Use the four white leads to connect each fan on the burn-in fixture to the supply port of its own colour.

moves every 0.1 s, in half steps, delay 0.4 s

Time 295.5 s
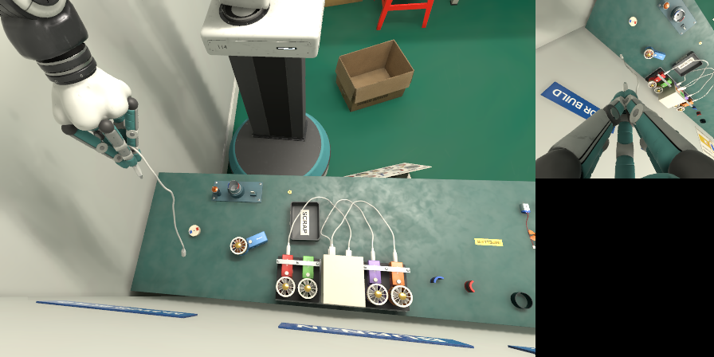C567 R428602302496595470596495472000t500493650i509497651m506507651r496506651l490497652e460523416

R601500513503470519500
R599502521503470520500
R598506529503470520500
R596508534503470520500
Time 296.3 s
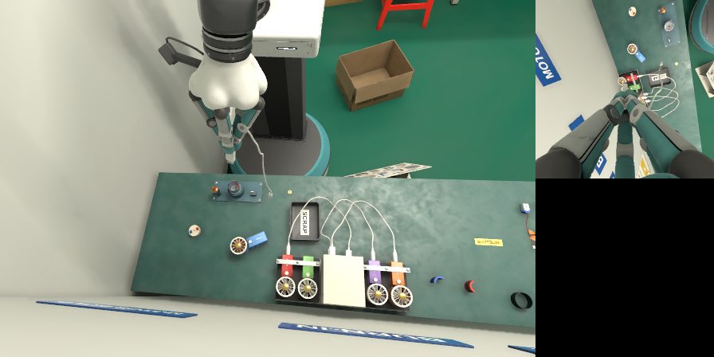C567 R475603307477593470594529519000t500493650i509497651m506507651r496506651l490497652e467522423

R592512539496466520500
R591512541494466519500
R590514545494466521500
R585514551492464520500
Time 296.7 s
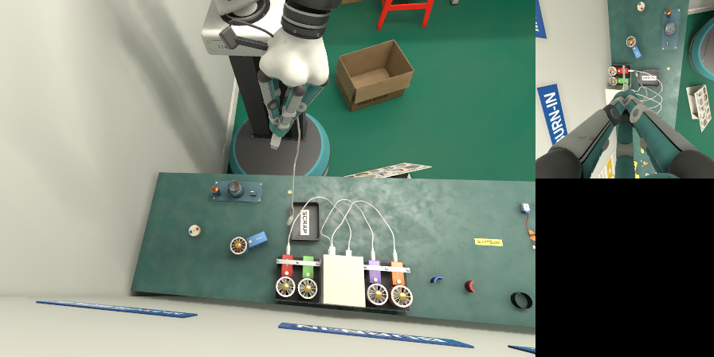C567 R496605315471588462580544541000t500493650i509497651m506507651r496506651l490497652e469522426

R577516559492464520500
R565514563493466519500
R550514563493468517500
R537514558493472512500
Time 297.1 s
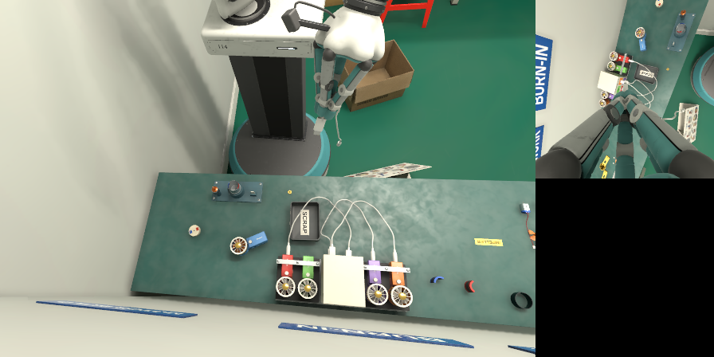C567 R513608323468581452561557555000t500493650i509497651m506507651r496506651l490497652e470522426

R530512549494476510500
R526508538496480509500
R518506529498486506500
R510504519499492504500
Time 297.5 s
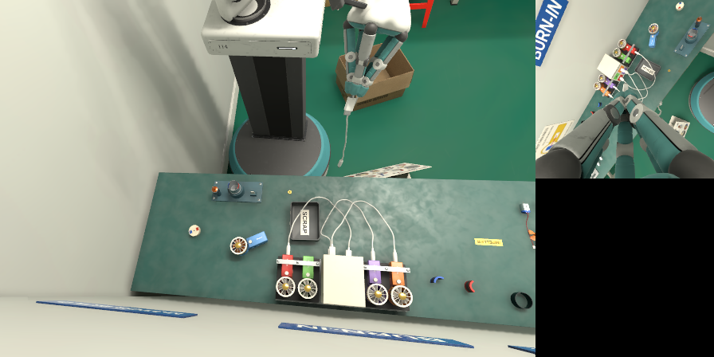C567 R527611336471574439537568564000t500493650i509497651m506507651r496506651l490497652e470522429

R503502510499496502500
hold
hold
hold
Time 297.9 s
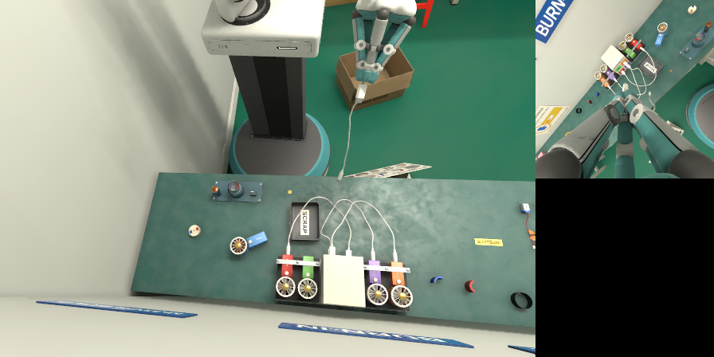C567 R532613344475570433525572565000t500493650i509497651m506507651r496506651l490497652e469521430

hold
R496498500
R494498500
hold
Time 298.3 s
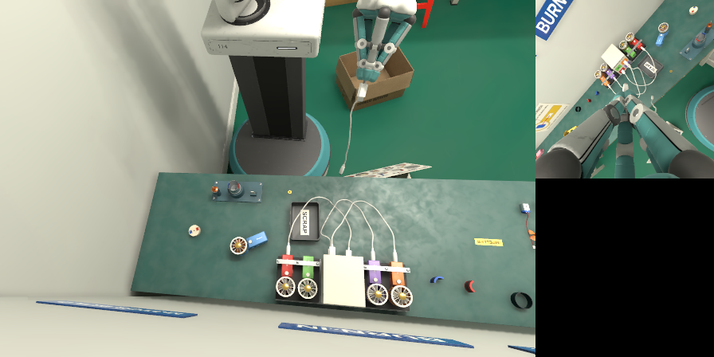C567 R533613345475569432523572565000t500493650i509497651m506507651r496506651l490497652e469521430

hold
hold
hold
hold
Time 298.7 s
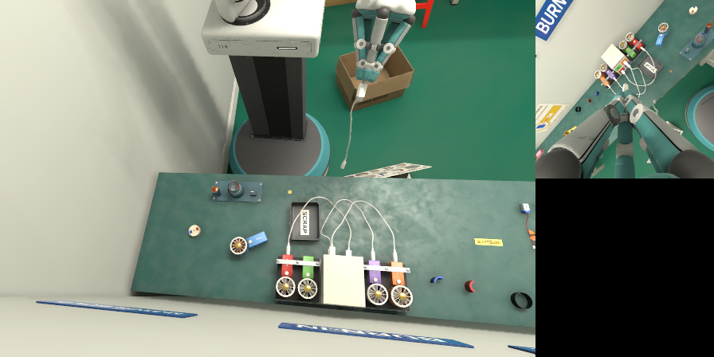C567 R532613344475569432524572565000t500493650i509497651m506507651r496506651l490497652e469521431

hold
hold
hold
hold
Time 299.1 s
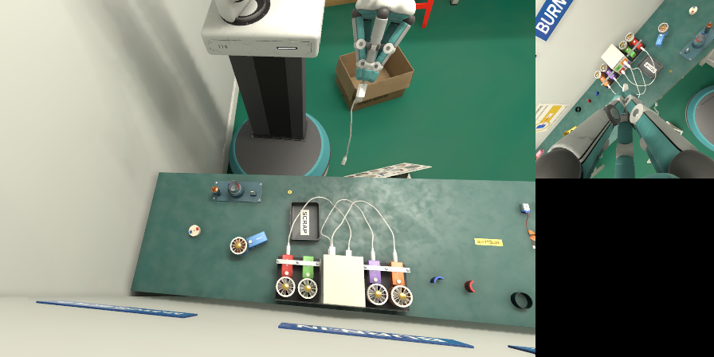C567 R532613344475569432524572565000t500493650i509497651m506507651r496506651l490497652e469521431

hold
hold
hold
hold
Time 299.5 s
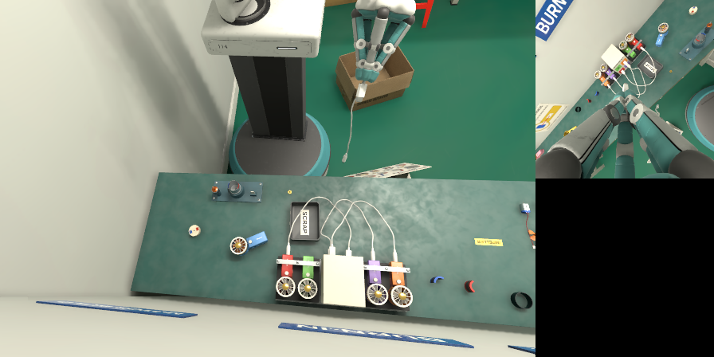C567 R532613344475569432524572565000t500493650i509497651m506507651r496506651l490497652e469521431

hold
hold
hold
hold
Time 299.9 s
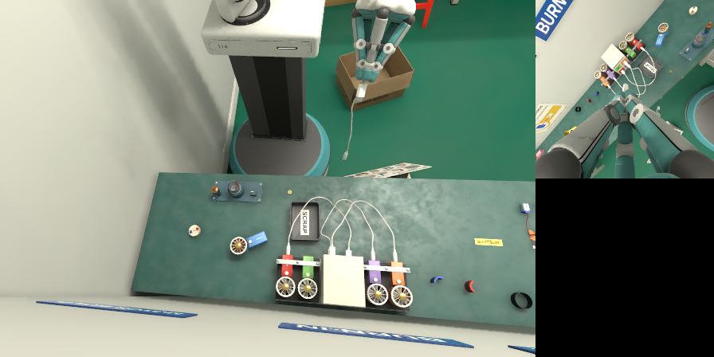C567 R532613344475569432524572565000t500493650i509497651m506507651r496506651l490497652e469521431

hold
hold
hold
hold
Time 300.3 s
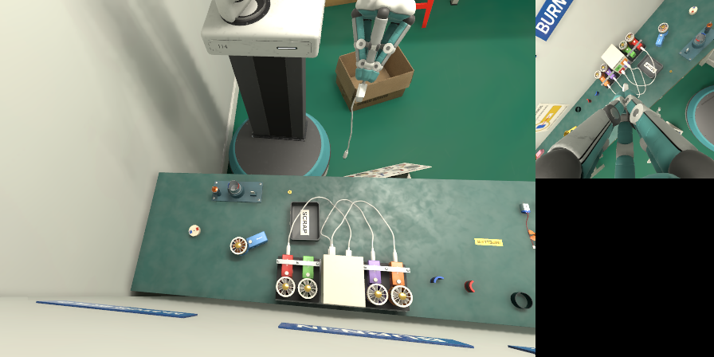C567 R532613344475569432524572565000t500493650i509497651m506507651r496506651l490497652e469521431

hold
hold
hold
hold
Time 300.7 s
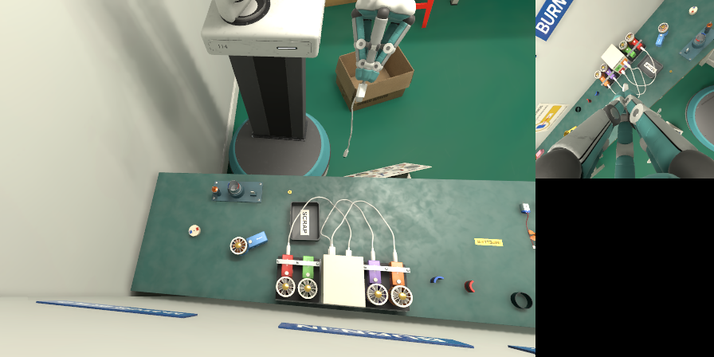C567 R532613344475569432524572565000t500493650i509497651m506507651r496506651l490497652e469521431

hold
hold
hold
hold
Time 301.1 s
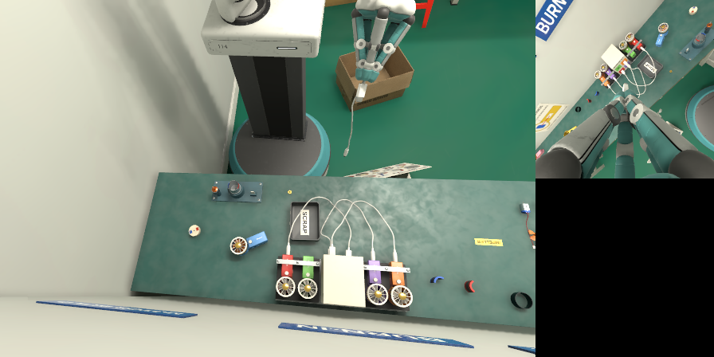C567 R532613344475569432524572565000t500493650i509497651m506507651r496506651l490497652e469521431

hold
hold
hold
hold
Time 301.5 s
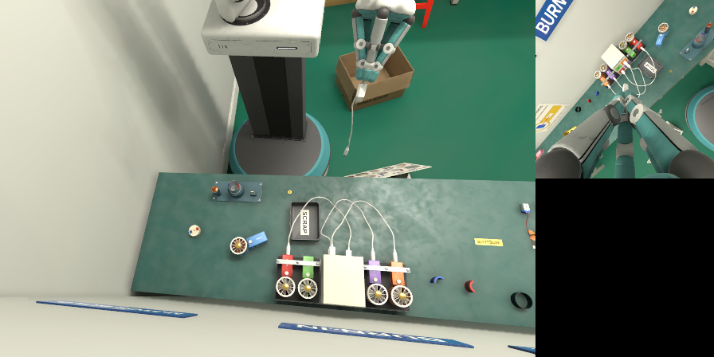C567 R532613344475569432524572565000t500493650i509497651m506507651r496506651l490497652e469521431

hold
hold
hold
R497524501496500505500
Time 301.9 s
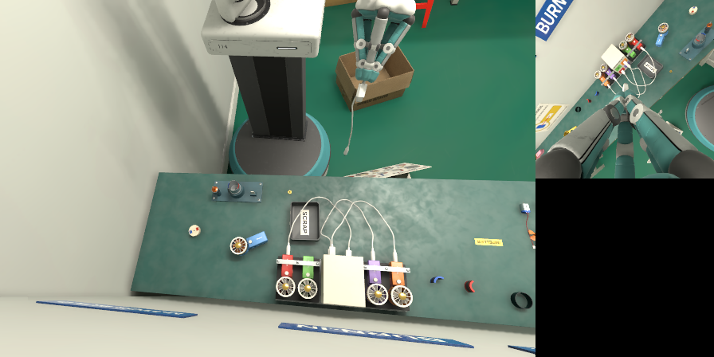C567 R532613344475569432524572565000t500493650i509497651m506507651r496506651l490497652e469521431

R497552501491502511500
R500574500485500516500
R502586501482498517500
R499592502481496516500
R496592499481494514500
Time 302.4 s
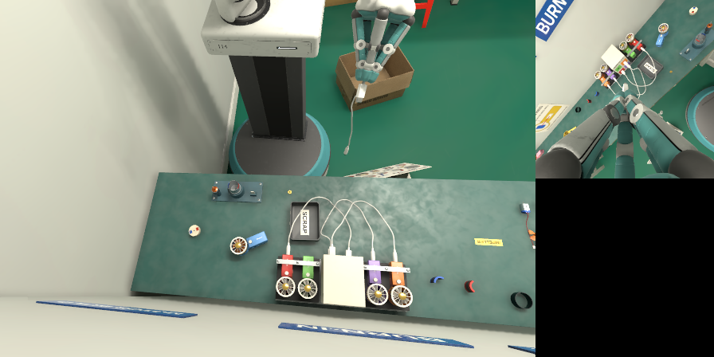C567 R532615344474568432523573565000t500493650i509497651m506507651r496506651l490497652e470521430

R496590488481494510500
R496590477481496505500
R496584462481498499500
R495576448481500493500
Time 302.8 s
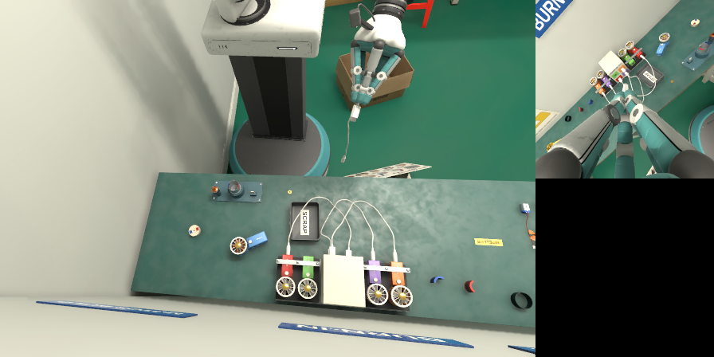C567 R532635344467554423511584553000t500493650i509497651m506507651r496506651l490497652e493527420

R495572442482500486500
R493572441481500484500
R493572441482500480500
R495572442483498478500
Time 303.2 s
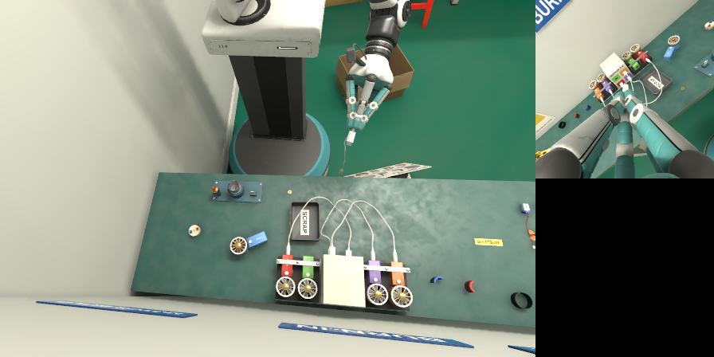C567 R532652339467542416507590543000t500493650i509497651m506507651r496506651l490497652e509535412

R496570440484498474500
R494568439486498471500
R493564437487498469500
R493562432486498466500
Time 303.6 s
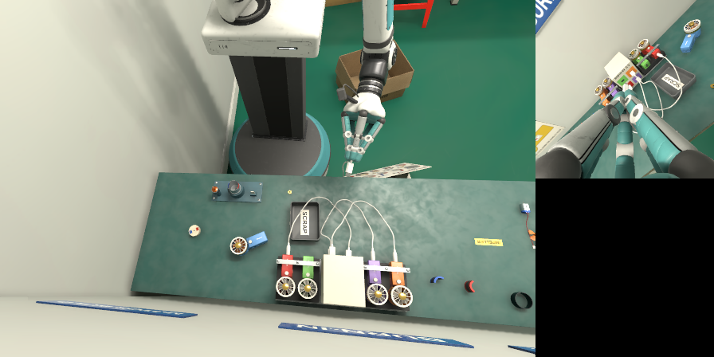C567 R532668326471534411518594530000t500493650i509497651m506507651r496506651l490497652e521550399

R492556428485498462500
R491548427485498462500
R489540431486498464500
R491534438487498467500
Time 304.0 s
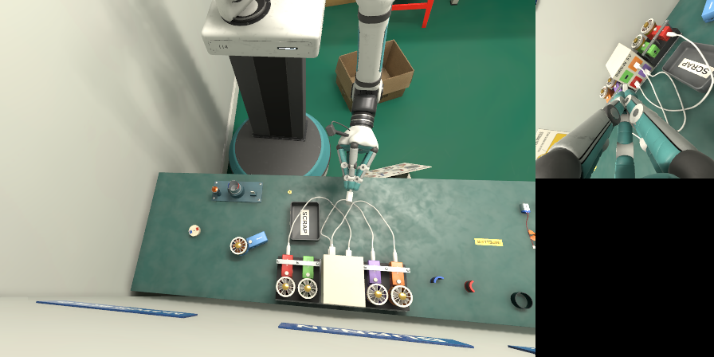C567 R531685310479529407540590519000t500493650i509497651m506507651r496506651l490497652e526570382

R493524452490498472500
R496516468493498480500
R496506483496498490500
hold
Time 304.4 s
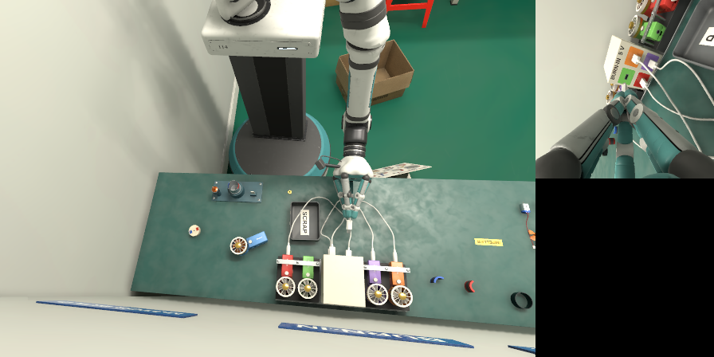C567 R530695296487524404560579512000t500493650i509497651m506507651r496506651l490497652e523580372

hold
hold
R499498502
hold
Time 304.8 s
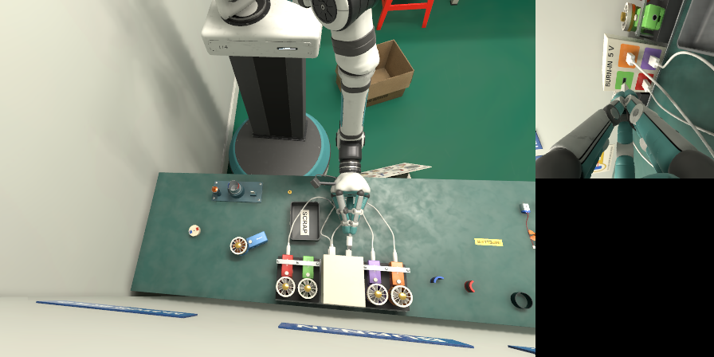C567 R529700288491521403571570508000t500493650i509497651m506507651r496506651l490497652e520587367

hold
R500496504
hold
R499498502
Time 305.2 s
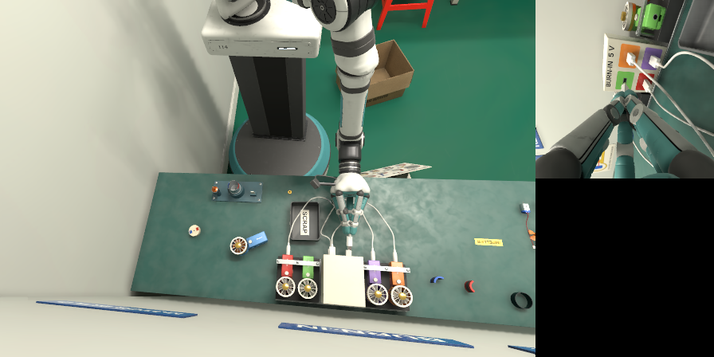C567 R529700288492521402571570508000t500493650i509497651m506507651r496506651l490497652e520587367

hold
hold
hold
R499496502502496516500
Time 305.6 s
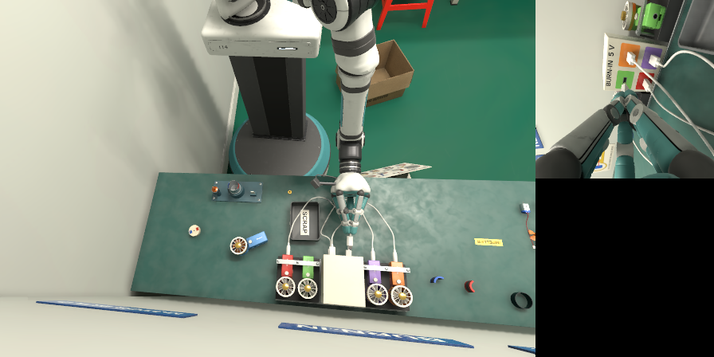C567 R529700288492521403571570508000t500493650i509497651m506507651r496506651l490497652e520587367

R498498499504492534500
R500498496505490552500
R500500496506486565500
R500500496506484576500
